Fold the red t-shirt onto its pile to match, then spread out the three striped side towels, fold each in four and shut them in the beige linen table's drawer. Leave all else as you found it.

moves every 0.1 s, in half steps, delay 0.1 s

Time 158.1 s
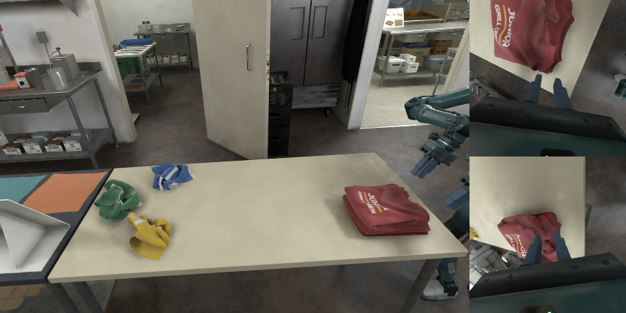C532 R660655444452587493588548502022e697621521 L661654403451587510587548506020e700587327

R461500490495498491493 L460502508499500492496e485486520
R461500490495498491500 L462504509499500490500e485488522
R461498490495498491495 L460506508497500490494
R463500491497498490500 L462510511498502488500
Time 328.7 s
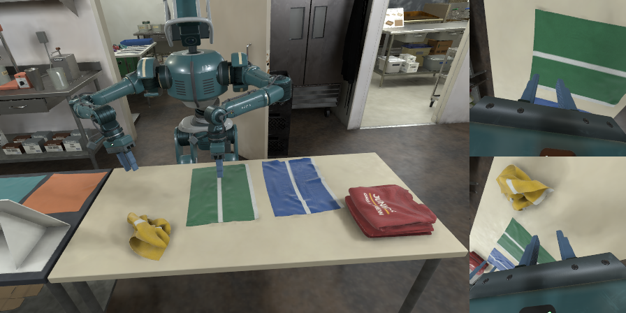C532 R394640450526595484416531545035e328598514 L477643442501598483497517598034e534584497

B500466500
B500468500
B500471500
B499474500
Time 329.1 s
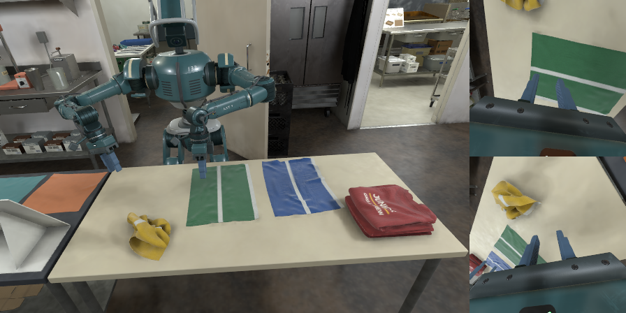C532 R378640449526595484416531545035e314599514 L461643442501598482497518598034e520584497

B499478500
B500483500
B500488500
B500494500
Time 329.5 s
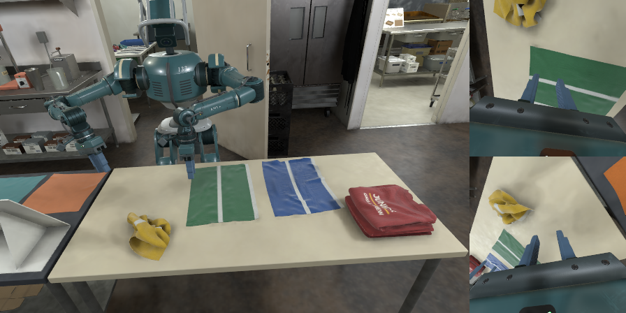C532 R370640449526595484416531545035e306599514 L453643442501598482497518598034e512584496

hold
hold
hold
hold
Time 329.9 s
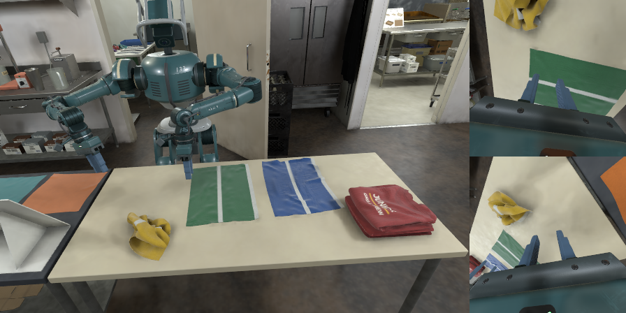C532 R370640449526595484416531545035e306599514 L453643442501598482497518598034e512584497

hold
R500502496502506496500
R501506492505514493500
R501508488508522487500
